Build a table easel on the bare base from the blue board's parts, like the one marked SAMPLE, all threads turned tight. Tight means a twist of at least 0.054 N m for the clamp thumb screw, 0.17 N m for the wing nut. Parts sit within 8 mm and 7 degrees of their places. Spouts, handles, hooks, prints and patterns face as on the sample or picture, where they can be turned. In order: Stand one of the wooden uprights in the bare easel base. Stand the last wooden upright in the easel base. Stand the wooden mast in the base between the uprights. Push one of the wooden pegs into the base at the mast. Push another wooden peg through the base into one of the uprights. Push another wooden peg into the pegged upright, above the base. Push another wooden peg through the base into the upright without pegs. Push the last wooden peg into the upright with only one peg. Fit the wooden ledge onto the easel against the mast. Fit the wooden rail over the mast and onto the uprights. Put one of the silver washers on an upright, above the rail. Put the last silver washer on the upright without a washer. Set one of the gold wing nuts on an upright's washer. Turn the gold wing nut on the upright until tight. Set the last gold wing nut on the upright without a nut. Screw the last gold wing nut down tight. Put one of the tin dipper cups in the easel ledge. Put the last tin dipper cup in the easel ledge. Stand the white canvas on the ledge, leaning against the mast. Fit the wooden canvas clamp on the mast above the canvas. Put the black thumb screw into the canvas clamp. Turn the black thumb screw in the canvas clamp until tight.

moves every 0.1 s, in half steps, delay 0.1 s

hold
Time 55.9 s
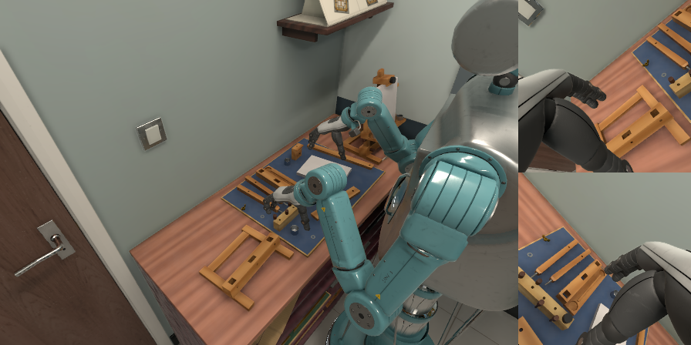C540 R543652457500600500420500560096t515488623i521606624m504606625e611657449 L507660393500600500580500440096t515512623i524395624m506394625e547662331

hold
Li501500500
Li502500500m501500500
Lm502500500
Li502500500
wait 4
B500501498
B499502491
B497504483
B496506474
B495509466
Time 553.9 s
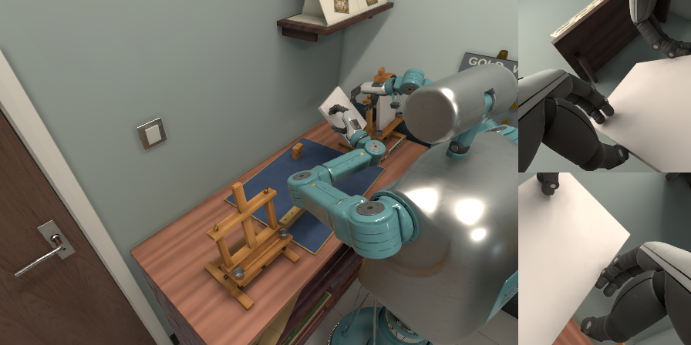C540 R589648531479589540424459550040t515519625i524574625m507574626e677652484 L558648505451537579507592461040t515481624i524426625m506425625e521657417

R532396492529500524500 L532396500529502524500e513464519
R532398492529502524500 L532396500529504524500
R531398490529502524500i501501500e539478484 L530398500531504524500
R532398492529502524500 L530398500531502524500
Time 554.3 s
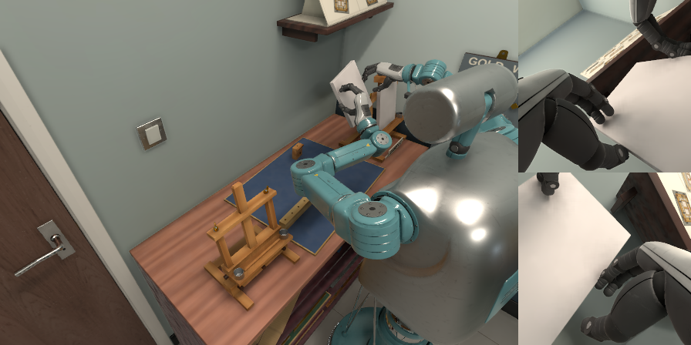C540 R596626531466574558434437541040t515519625i523574626m507574626e686647481 L564627505448511585489598481040t515481624i524426625m506425625e523649421

R530402492529500524500 L530402500531502524500
R526410492527500522500 L528408500527504522500
R520432495521500517500i501501499 L522430501521504517500e507460510
R512456495515500511500 L514452499515502511500e506470508
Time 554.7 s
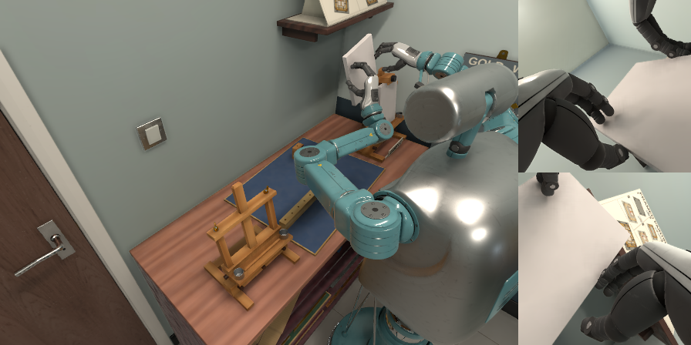C540 R602606530456555571446421527040t515519625i524574626m507574626e692644478 L570606505450486585473596501040t515481624i524426625m506425625e525640424

R506478496 L508476500e504484504
R500492498
Ri501502500 L504496500
hold
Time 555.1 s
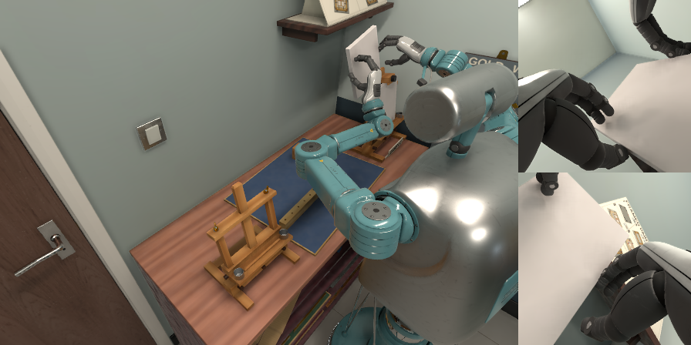C540 R603601530454550574449418524040t515519625i524574625m507574626e692644478 L571602505450480585470595505040t515481624i524426625m506425625e525636425

hold
hold
Ri501501501 Lt503496499
hold
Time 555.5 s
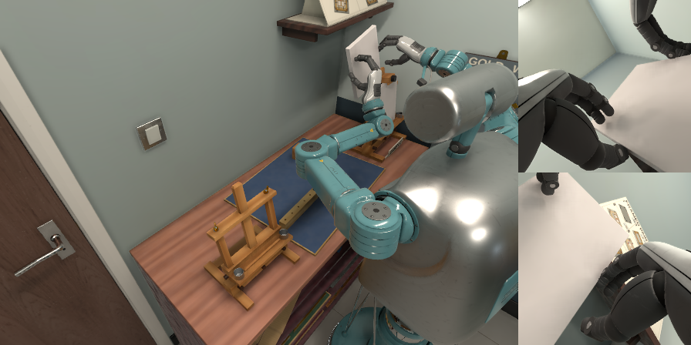C540 R603601530454550574449418524040t515519625i524575625m507574626e692644478 L571602505450480585470595505040t515481624i524426625m506425625e526636425

B499501502
B497502505
Ri501500500 B496503507
Lt504496500 B495503509
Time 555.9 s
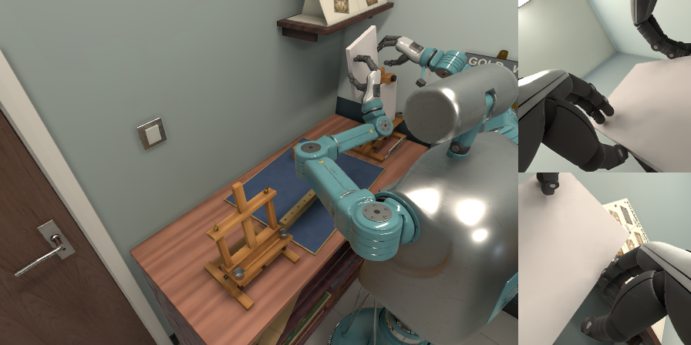C540 R601602529454550573448418524040t515519625i524575626m507574626e692644478 L570602504450480584470595505040t515480624i524426625m506425625e525636424

B494504511
B493505512
B493506513
B492506514
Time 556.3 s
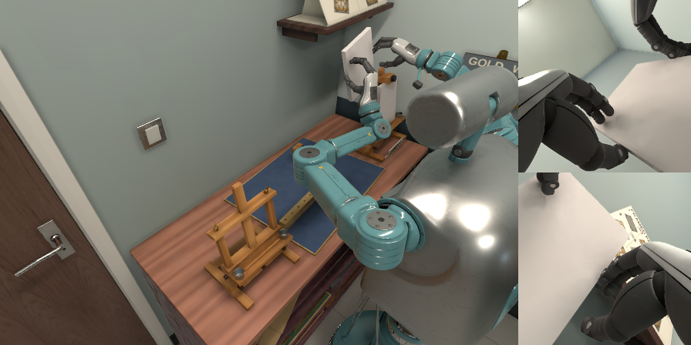C540 R596601526451550572448418522040t515519625i524574626m507574626e688644477 L565602499447480582470595504040t515480624i524426625m506425625e523636418

Lt504497500 B492506515
B492506515
B493506514
B493505513
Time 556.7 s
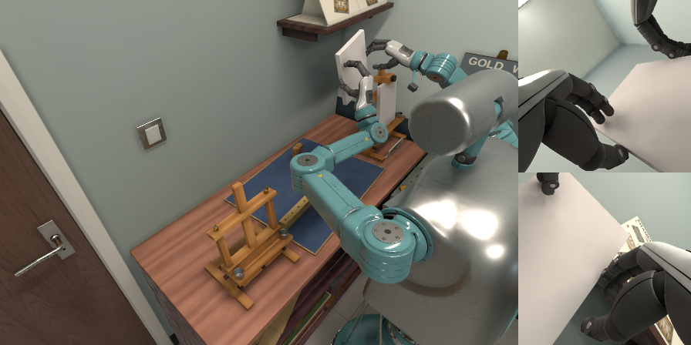C540 R588601521448550569447418519040t515519625i524574626m507574626e683644476 L559602493443480580470595502040t515481624i524426625m506425625e521636410

Lt504496500 B493504512
B494504510
Ri502500500 B496504508
B497503506
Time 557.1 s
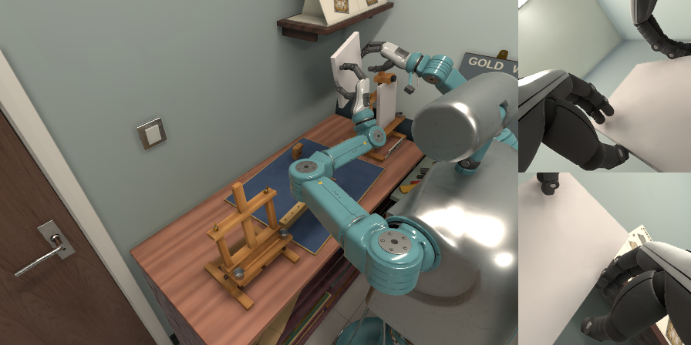C540 R583601516446550568446418517040t515519625i524574626m507574626e679644475 L555602487440480578470595501040t515481624i524426625m506425625e520636403

B498501504
Ri501501500
B499500501
B498502503
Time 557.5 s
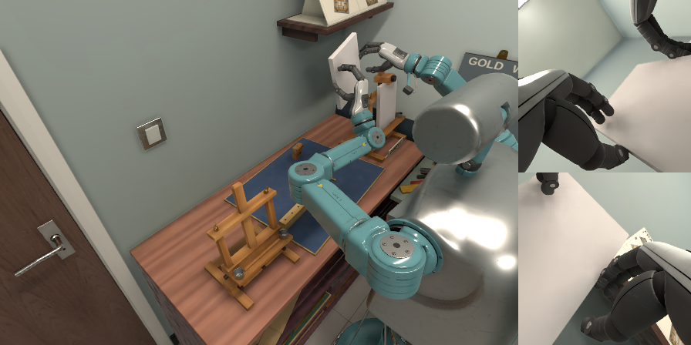C540 R582601515445550567446418517040t515519625i524574625m507574626e677644475 L554602486440480577470595501040t515481625i524426625m506425625e519636401

B497503506
B495504508
Lt504495500 B494504510
Ri500502500 B493505512
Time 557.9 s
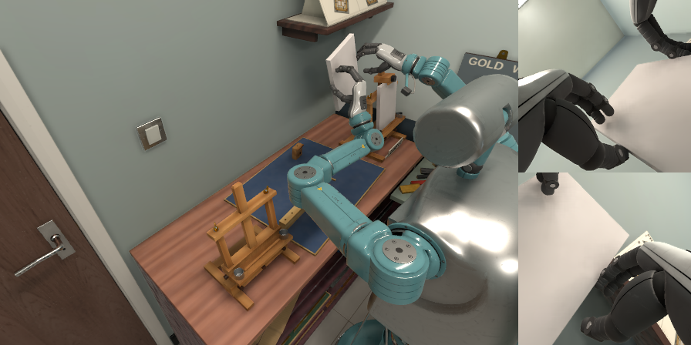C540 R579602513444550566446418516040t515519625i524574625m507574626e676644475 L551602483438480576470595500040t515481625i524426625m506425625e518636397

B493505514
B493506514
Lt504496499 B492506514
B492506514
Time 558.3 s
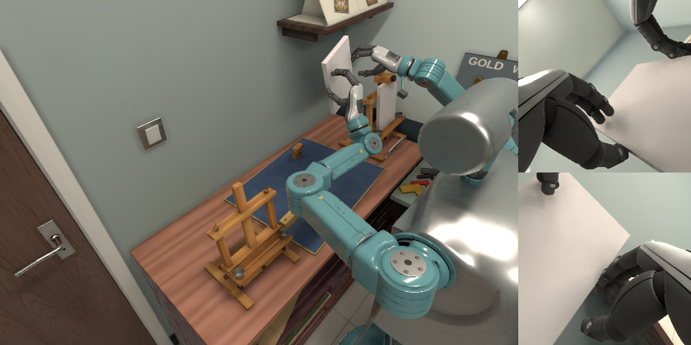C540 R573602507441550564445418514040t515519625i523575625m507574626e671644473 L546602476435480573470595499039t515480625i524426625m506425625e517636390

B492505515
B493505514
B493505512
Lt504497500 B494505510
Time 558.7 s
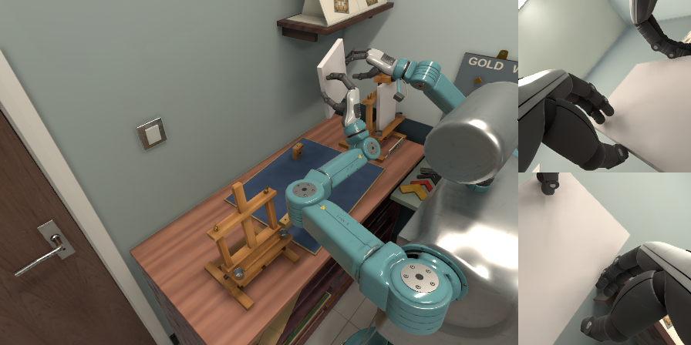C540 R567601502438550561444418511040t515519625i523575625m507574626e666644472 L541602470432480570470595498039t515480624i524426625m506425625e516636382

Ri502501500 B495504509
B496502507
B498501504
hold
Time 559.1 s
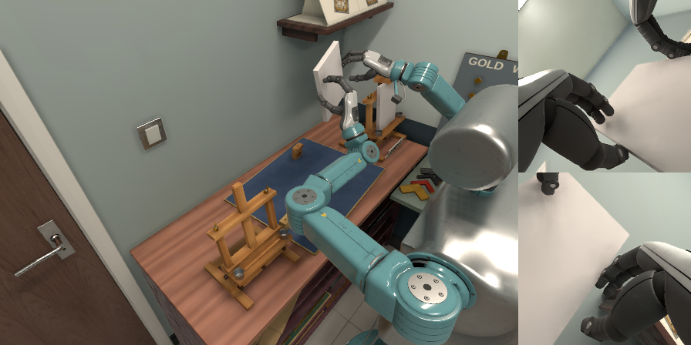C540 R563601498437550559444418510040t515519625i524575625m507574626e664644471 L539602465430480569470595497040t515481624i524426625m506425625e516636376

B499501501
B498502503
B497502506
L502498500 B496503508
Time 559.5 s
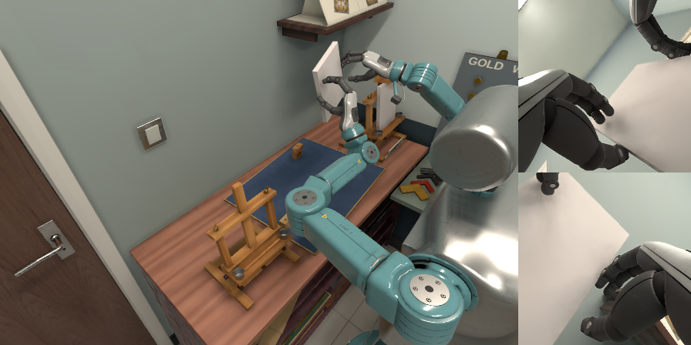C540 R562601497436550559444418509040t515519625i524575625m507574626e663644470 L538602464430480568470595497040t515481624i524426625m506425625e516636375

B495504510
B494505512
B493505513
Ri500500501 Lt504496499 B492506514
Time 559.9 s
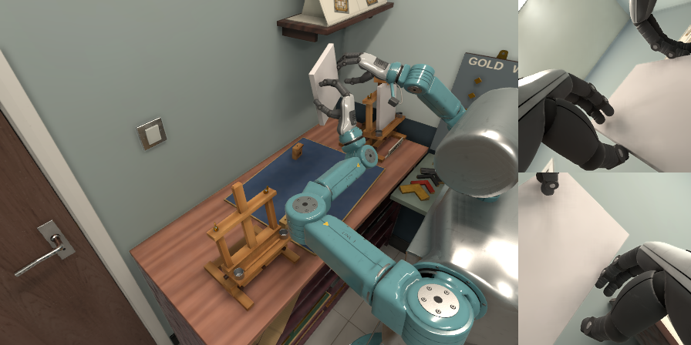C540 R558601492434550557444418508040t515519625i524575625m507574626e660644469 L535602459427480566470595496040t515481624i524426625m506425625e516636370

B491506514
B492506514
Ri501501500 B492506514
B493505514
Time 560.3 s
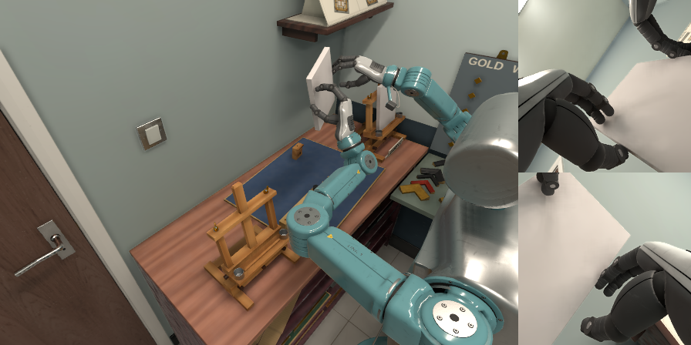C540 R553601485432550554444418505040t515519625i523574626m507574626e655644467 L531602451425480563470595494040t515480624i524426625m506425625e516636361

Lt504497500 B493505513
B494505511
B495504509
Ri501501500 B496503507
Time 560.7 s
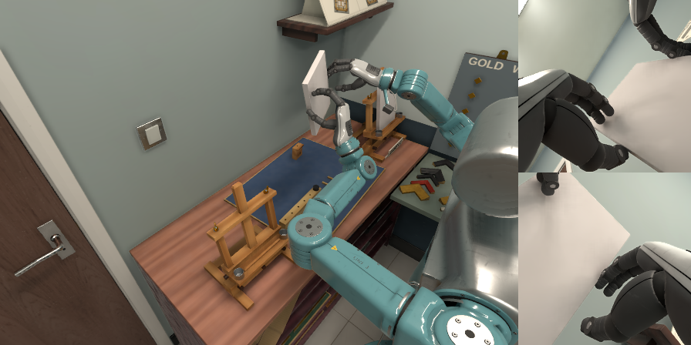C540 R548601480430550551443418503040t515519625i524574626m507574626e651644465 L528602444422480560470595493040t515481624i524426625m506425625e516636354

Ri501501499 B497502505
Lt504496500
B499500502
B499501503
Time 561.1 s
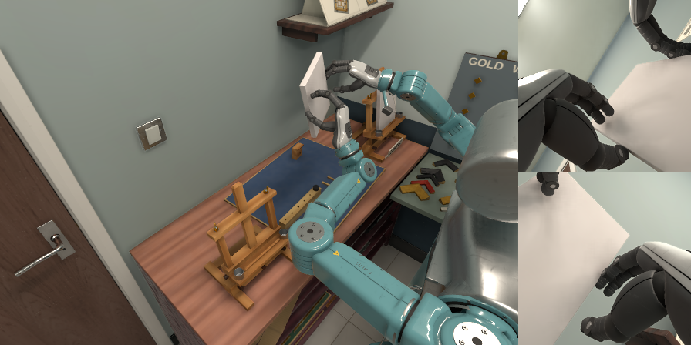C540 R547601478429550550443418502040t515519625i524574625m507574626e650644464 L527602442422480559471595493040t515481624i524426625m506425625e516636351

B497502506
B495504509
Ri502501501 B494505511
B493505512
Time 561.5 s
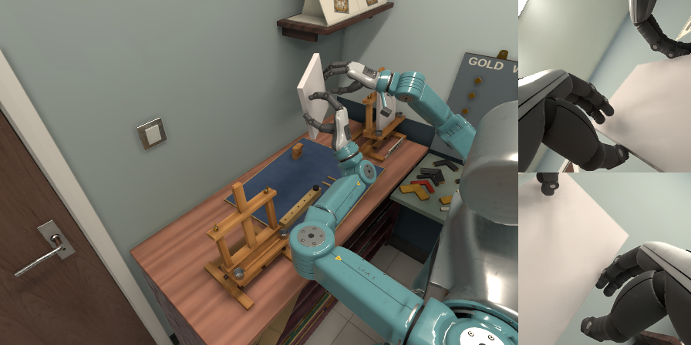C540 R544601475428550549443418501040t515519625i524574625m507574626e648644463 L525602439420480557471595492040t515481624i524426625m506425625e516636348

B492505514
Ri501501500 B492506514
B492506514
B493505513
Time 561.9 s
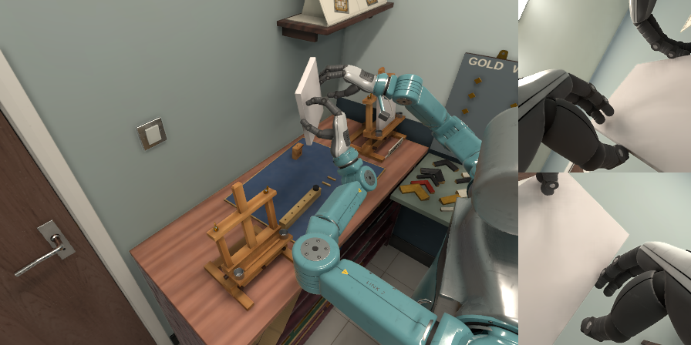C540 R540601468426550546443418499040t515519625i524574625m507574626e644644461 L522602431418480554471595491040t515481624i524426625m506425625e517636340

B494504511
B496504508
B497503506
hold
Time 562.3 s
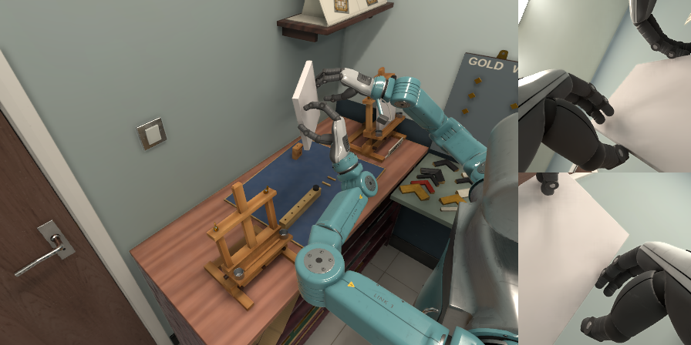C540 R537601462425550544443418497040t515519625i524574625m507574626e641644458 L520602425416480551471595490040t515481624i524426625m506425625e518636333

hold
Lt504495500
hold
hold
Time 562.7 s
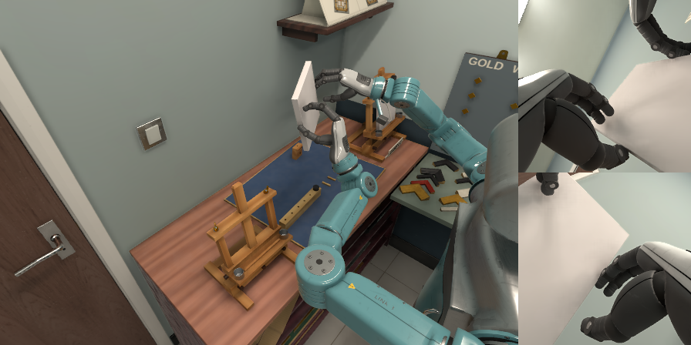C540 R536602462425550543443418497040t515519625i524574625m507574626e640644458 L520602425416480551471595490040t515481624i524426625m506425625e518636333

hold
Ri500502501
hold
Ri500501500 Lt503496500
R500500496
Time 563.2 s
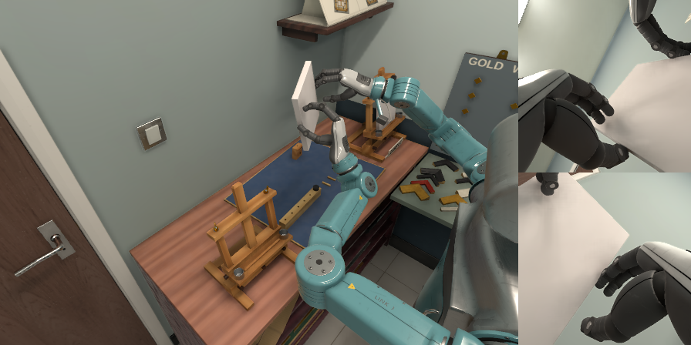C540 R536601462425550543443418497041t515519625i523575626m507574626e640644458 L520602425416480551471595490039t515480625i524426625m506425625e518636333

hold
Ri501501500 Lt503497499
hold
Ri502501500
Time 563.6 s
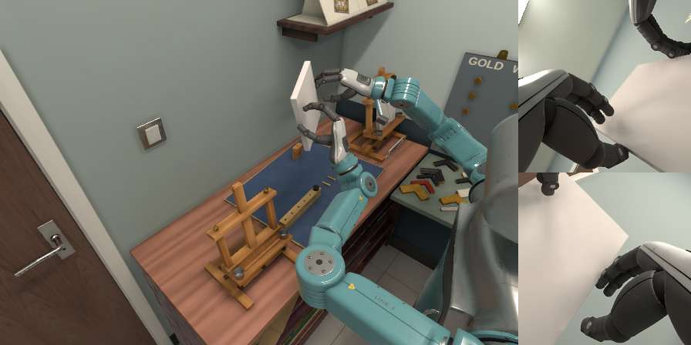C540 R536601462425550543443418497040t515519625i523574625m507574626e640644458 L520602425416480551471595490039t515480625i524426625m506425625e518636333

hold
hold
hold
hold
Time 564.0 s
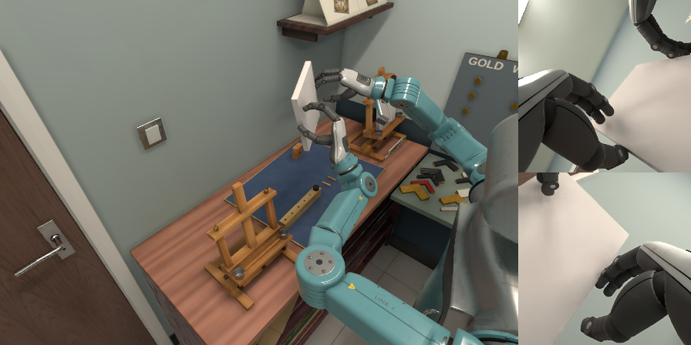C540 R536601462425550543443418497040t515519625i524574625m507574626e640644458 L520602425416480551471595490040t515481624i524426625m506425625e518636333

hold
R495500488502502500500 L496500494502502502500t504496500
R489500479504504502500 L485500485504506502500
R476502459504508502500 L466504470506510502500
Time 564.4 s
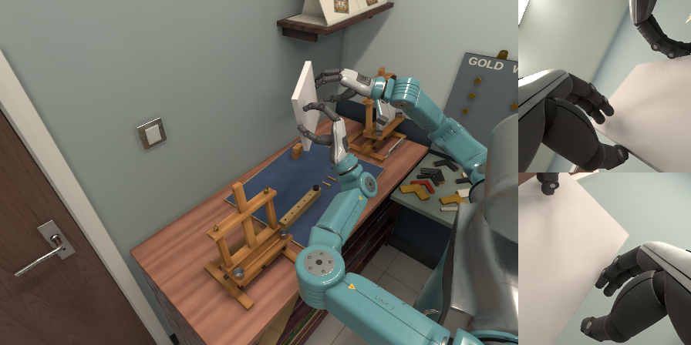C540 R536601461425550544443418497040t515519625i524574625m507574626e639644458 L520602424417480551471595491040t515481624i524426625m506425625e518636332

R465504444506512502500 L449506457506514504500
R456502431508516504500 L437508448508518504500e448500427
R453502423508518506500 L432508442508520504500e449496419
R453502419508518506500 L430508440508520506500e455500417
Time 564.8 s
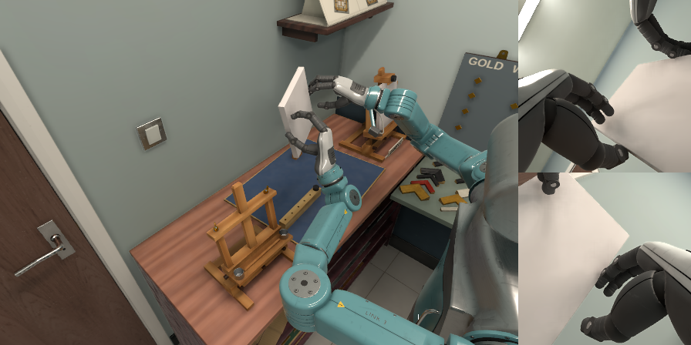C540 R530602452429547552445417499040t515519625i524574625m507574626e623648457 L510604416422476558469595497040t515481624i524426625m506425625e509637321

R453504419508518504500 L430510440508520506500e461502416
R453516421506518504500i501500500 L436518442506520504500e469502422
R460532426502516504500 L445528445502518504500e478502425
R470556436496512504500 L459546450496514504500e484508433
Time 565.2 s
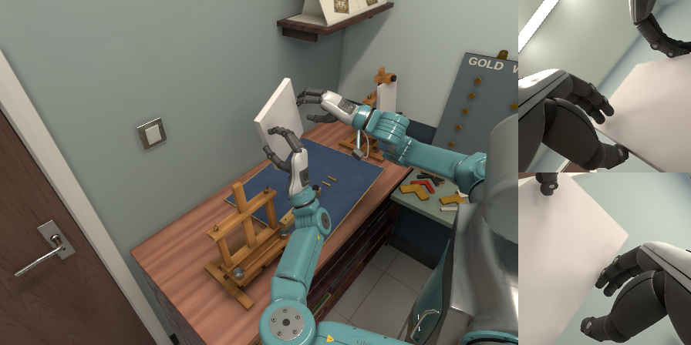C540 R520604436435541564448415502040t515519625i524574625m507574626e599651450 L496606404431471566466594506040t515481624i524426625m506425625e500637303

R479580445490508503500 L471562458490510505500e488512439
R483596451484506503500 L478574461486508505500e493514442
R483602453482506503500i500501501 L480576463484508505500
R485602451484506503500 L482578461482508503500
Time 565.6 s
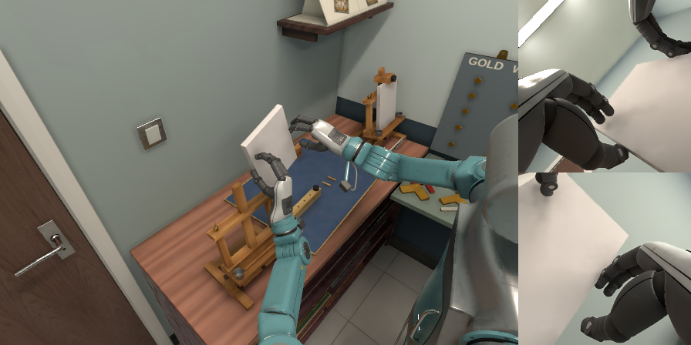C540 R515619425439544566451414511040t515519625i524574625m507574626e590661440 L488619395437473573463593503040t515480624i524426625m506425625e497639290

R485604451484506503500e499558452 L482580461482508503500
R485604451482506503500e501554452 L482580463484508505500
R483602451482506503500i501501500e503552448 L482580463484508505500
R483602449482506503500e505550444 L482578461482508503500t503497499
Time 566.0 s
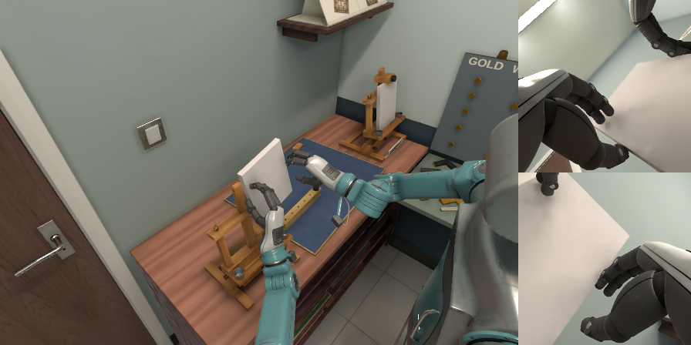C540 R512640415441550563454415525040t515519625i523574626m507574626e590673430 L484636387442481579460592493040t515480624i524426625m506425625e497642279

R485600449484506503500i501502499e507546444 L482576461482508503500
R485594451484506503500e507540447 L482572467484508503500
R485582457486506503500e505532454 L484564471486506503500
R490560469490504503500e504522466 L491548479490506503500
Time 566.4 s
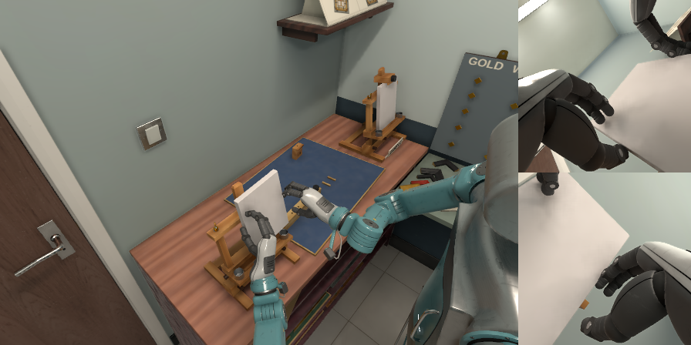C540 R509661405442556560458417537040t515519625i524574625m507574626e592683419 L480652379447489584457589484040t515480624i524426625m506425625e498643272

R493538478494502502500 L497530486494504502500
L500514496
R498504496 Lt503498500
hold
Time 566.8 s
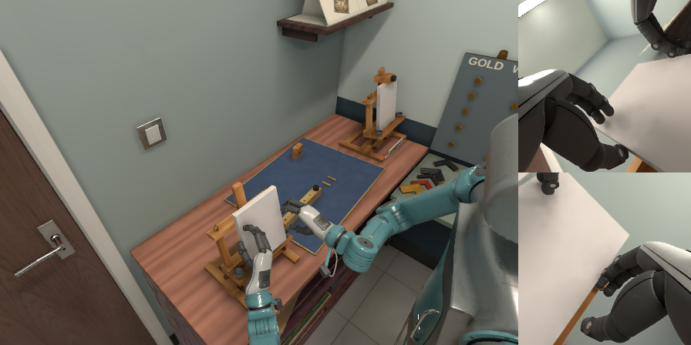C540 R508670401443558558461418542040t515519625i524575625m507574626e592686413 L478659375449493586456587480040t516480624i524426625m506425625e499644270

hold
R498500498i501500501
Lt502497501
R496502500500498500500 L500500504
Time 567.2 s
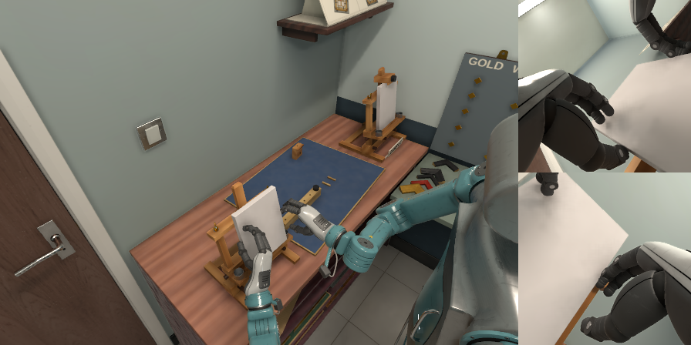C540 R508670401443558558461418542041t515519625i524575625m507574626e592686413 L478659375449493586456587480040t516481624i524426625m506425625e499644270

R494506502i501500500 L498504506
R489512511 L493510510502500502500
R481518515502498502500 L489516517
R477520517502498504500 L485518519502500502500t502497499
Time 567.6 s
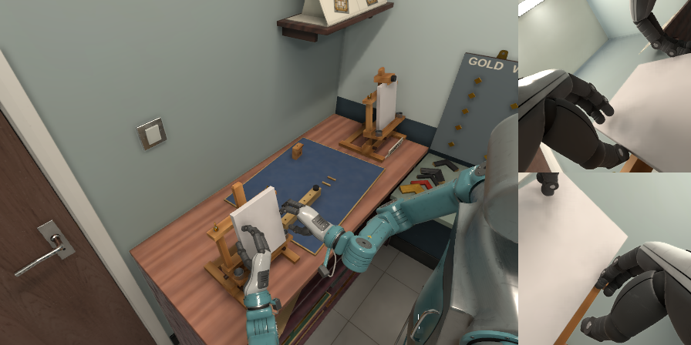C540 R507672401442558558460418542040t515519625i524574626m507574626e593686414 L477661376448493585455587481040t515481625i524426625m506425625e499645272

R481516517 L487516519
R483510515 L489510517500500502500
R485506513 L489504517
R488506509i501502500 L491504513
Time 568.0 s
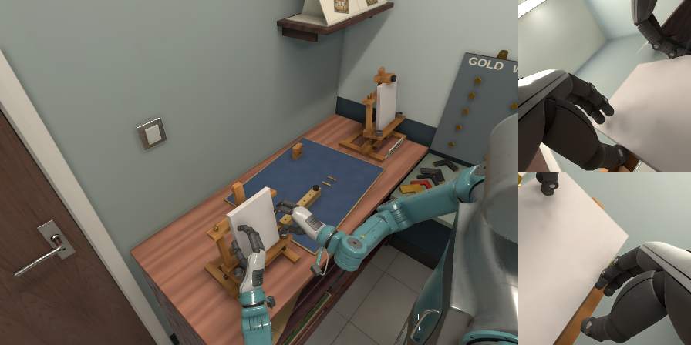C540 R503675405441556558462417542040t515519625i524574626m507574626e594686415 L473664380448491585454587481040t515481624i524426625m506425625e499648277

R492508506 L497508510
R496508502 L500510504t503497499
R500510498 L504510502
R502510496 L504510502
